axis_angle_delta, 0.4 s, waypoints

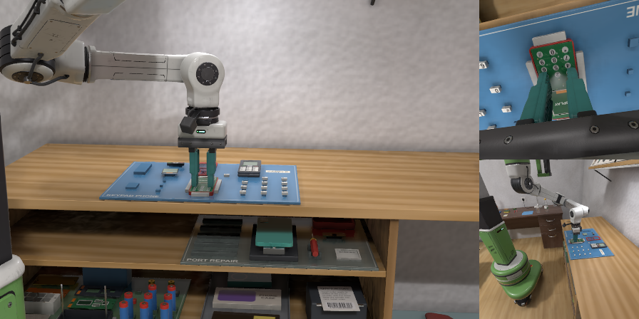R 673 24 26, 0 0 -100, -27 96 0, 22. Base. Camera -453 -466 366, 91 33 -23, 34 -94 1

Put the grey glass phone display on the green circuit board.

position: 2.7 4.0 1.6; rotation: -0.02 -0.01 1.00 2.3; gripper: 4.5
base: 0.0 0.0 0.0
